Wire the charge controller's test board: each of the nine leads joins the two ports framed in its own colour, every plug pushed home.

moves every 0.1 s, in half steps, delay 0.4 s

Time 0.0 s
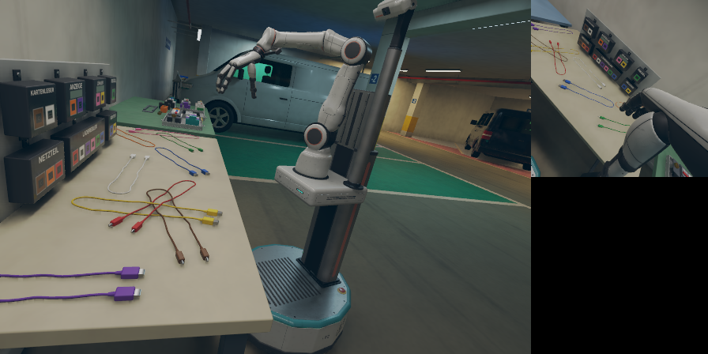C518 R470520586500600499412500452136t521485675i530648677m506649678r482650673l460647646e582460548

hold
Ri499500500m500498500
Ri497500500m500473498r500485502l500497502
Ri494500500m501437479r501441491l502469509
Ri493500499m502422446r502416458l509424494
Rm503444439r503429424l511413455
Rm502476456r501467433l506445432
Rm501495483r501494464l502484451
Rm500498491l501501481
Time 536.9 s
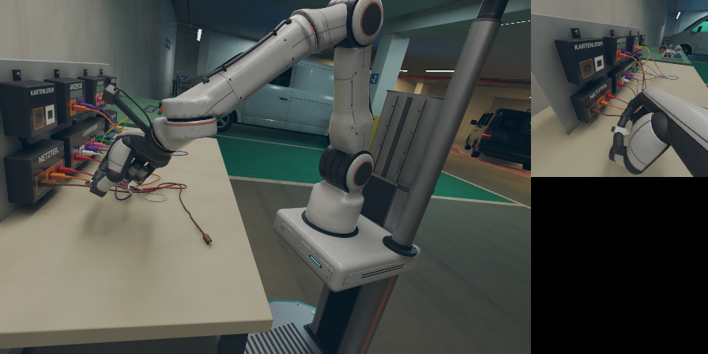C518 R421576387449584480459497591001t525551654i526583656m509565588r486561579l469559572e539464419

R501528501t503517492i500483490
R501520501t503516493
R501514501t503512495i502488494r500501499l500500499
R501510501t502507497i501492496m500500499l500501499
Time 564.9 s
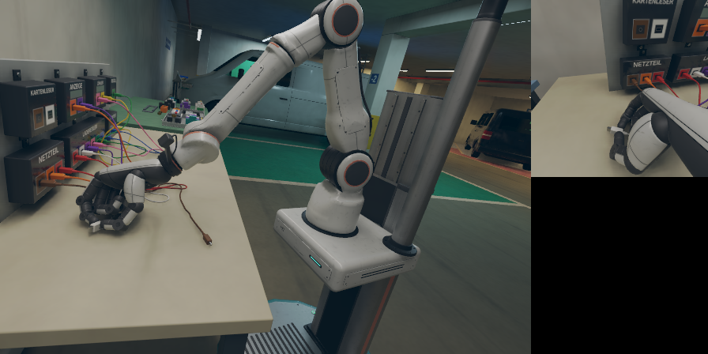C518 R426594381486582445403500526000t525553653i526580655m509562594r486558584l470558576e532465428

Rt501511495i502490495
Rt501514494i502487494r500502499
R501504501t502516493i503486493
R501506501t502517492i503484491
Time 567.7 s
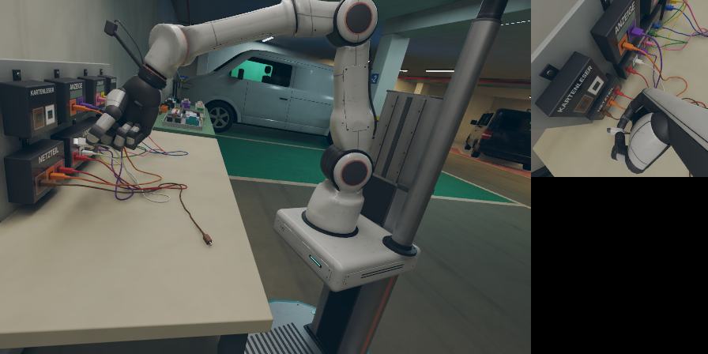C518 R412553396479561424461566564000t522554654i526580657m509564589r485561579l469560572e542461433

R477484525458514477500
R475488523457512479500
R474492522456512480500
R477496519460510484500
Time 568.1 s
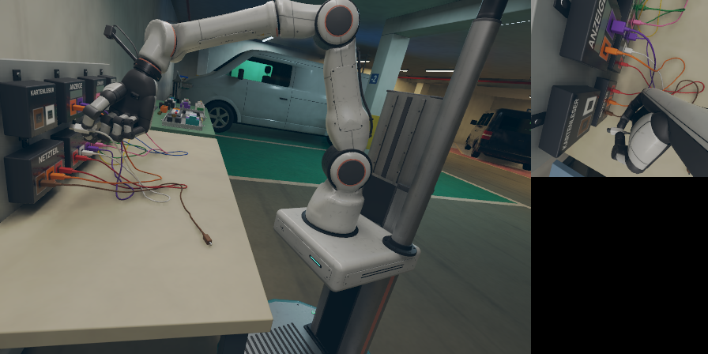C518 R406546401475538411487590542000t522554654i526580657m509564589r485561579l469560572e531465438

R481500515469506490500
R487502507481504494500
R496502504490502496500
R501498501
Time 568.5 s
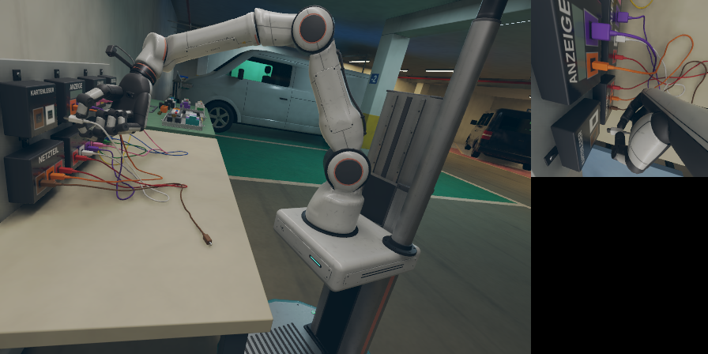C518 R400543405470512405504599512000t522554654i526580657m509564589r485561579l469560572e520471444

hold
R501498499
hold
hold
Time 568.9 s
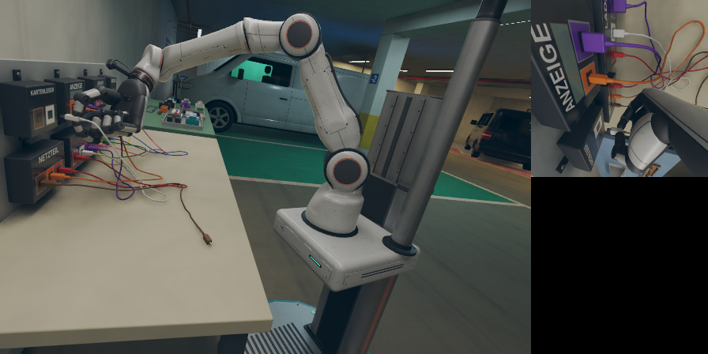C518 R398543407469504405508600502000t522554654i526580657m509564589r485561579l469560572e516473446

hold
hold
hold
R504498498
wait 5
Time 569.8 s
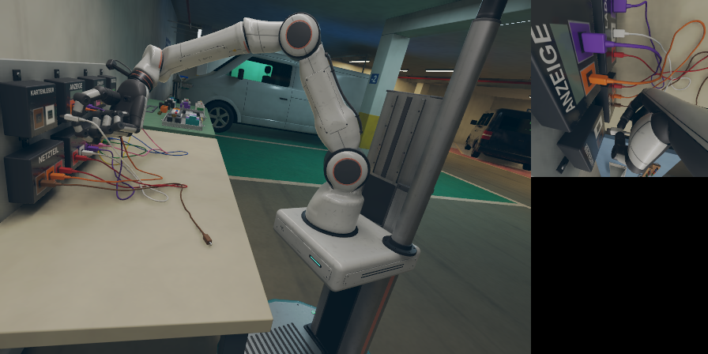C518 R398543406469504405508600502000t522554654i526580657m509564589r485561579l469560572e516473446

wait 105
R497496500500500497500
R489496500501500493500
R486498500503500491500
R486500500503500491500
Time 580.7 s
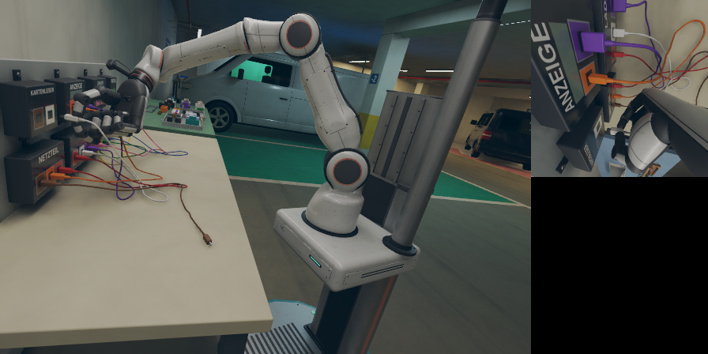C518 R398543406469504405508600502000t522554654i526580657m509564589r485561579l469560572e516473446

R489496498
R490496496
R491498497
R493498499
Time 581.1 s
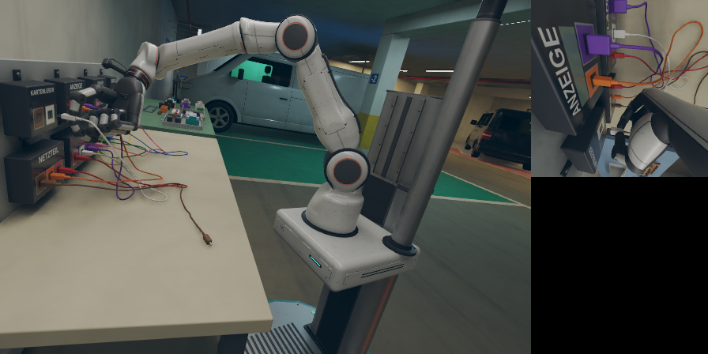C518 R395543406469506405512599503000t522554654i526580657m509564589r485561579l469560572e514475446

R496498499
R496498499
R496498499
hold
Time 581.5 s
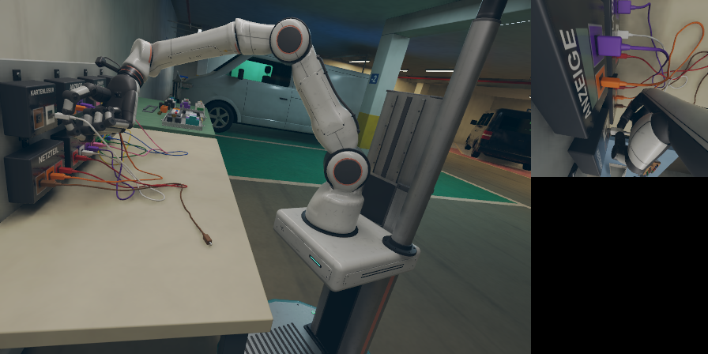C518 R392543406469508405514599503000t522554654i526580657m509564589r485561579l469560572e510477446

hold
hold
hold
hold
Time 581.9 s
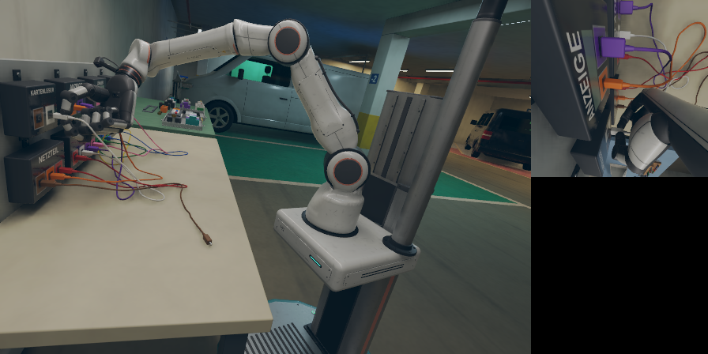C518 R392543406469507405514599503000t522554654i526580657m509564589r485561579l469560572e510478446

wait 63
R498496496t506522488i505477486
Rt507530482i506471479l501499501
R496494496t508531481i507470478
R490494496
R489496495i507469478
R489494498
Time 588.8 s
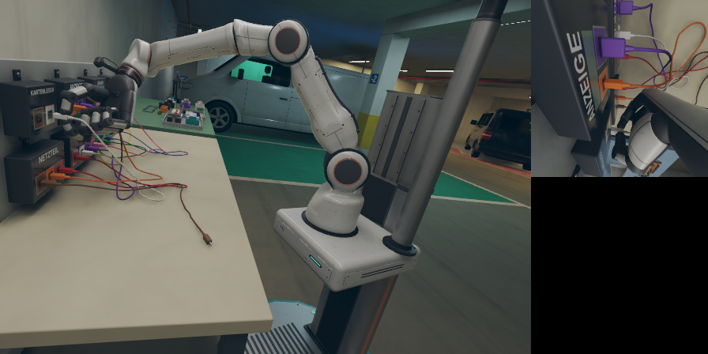C518 R391543406469508405514599503000t521554654i526580657m509564589r485561579l469560572e510478446

R489494498500500500500
R489496498
hold
hold
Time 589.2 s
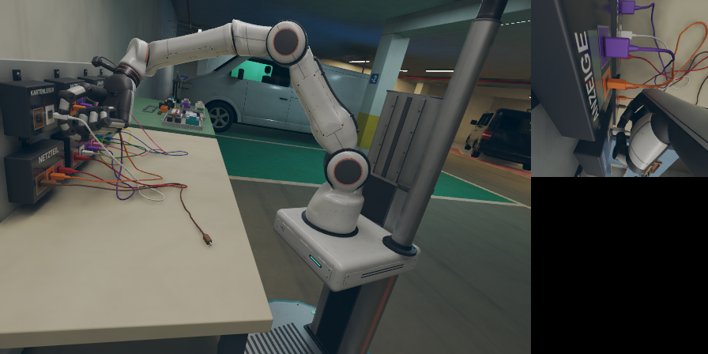C518 R390543405469508405514599503000t520555654i526581658m509564589r485561580l469559573e509479446

hold
R491494497
hold
R491492495
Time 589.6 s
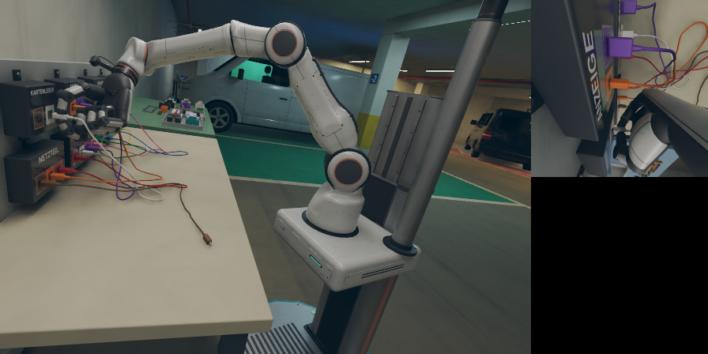C518 R389542405469508405515599503000t520556653i526581658m509564589r485561580l469559573e508479446

hold
R490490496
R489490495
R489490495
R487490496
hold
R489492495
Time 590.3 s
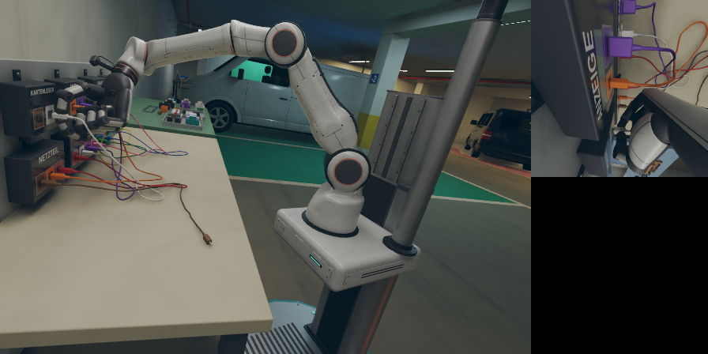C518 R389542405469508405516599503000t520556653i525581658m509564589r485561580l469559573e508479446

hold
hold
hold
hold
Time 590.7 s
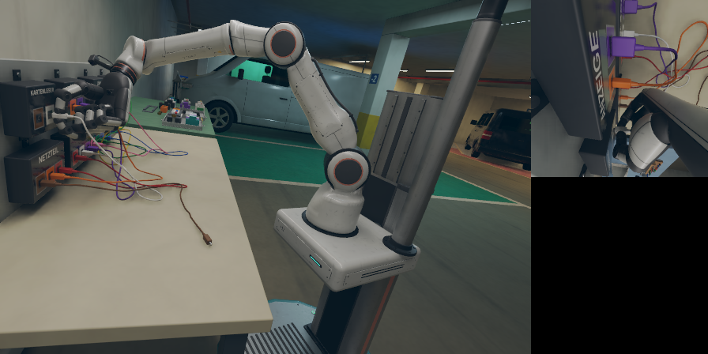C518 R388542405469508405516599503000t521556653i525581658m509564589r485561580l469559573e507480446

hold
hold
hold
hold
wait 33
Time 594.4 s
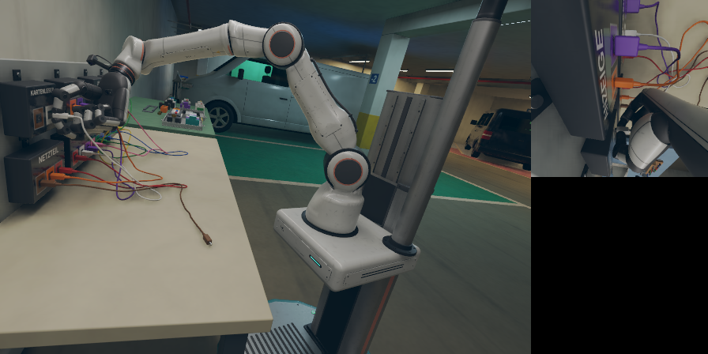C518 R388542404469508405515599503000t521556653i525581658m509564589r485561580l469559573e507480446

hold
hold
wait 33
R500492500
hold
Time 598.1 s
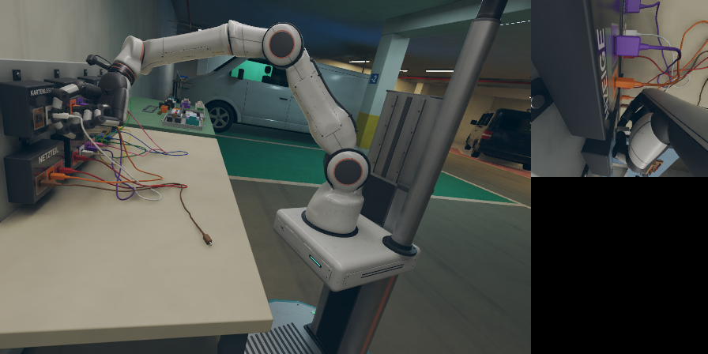C518 R388542404469508405515599503000t521556653i525581658m509564589r485561580l469559573e507480446

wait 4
R501496501
R504500501
R504500501
R504500501t508529483
Rt506521488i505477484m500499504r500499502l501499502
Rt505504497i502492494m500499508r500498504l501499505
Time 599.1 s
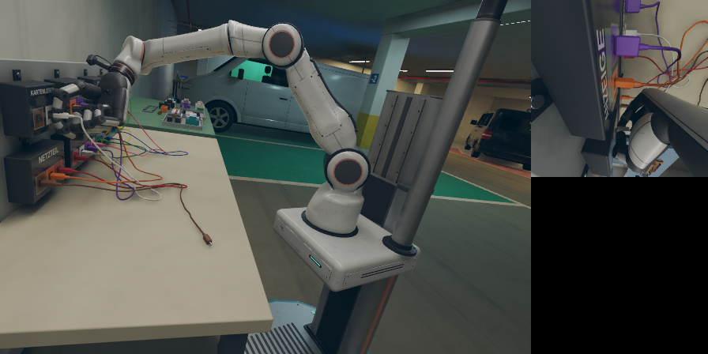C518 R388542404469507405515599503000t521556653i526581658m509564589r485561580l469559573e507480446

Rt504493501i500504498m500498514r501497512l502496508
Rt504491501i499506499m500499512r501497511l501498509
Rt503491502i499507499m500498506r500498509
Rt500495501i499504500m500500503r500500505l500500504
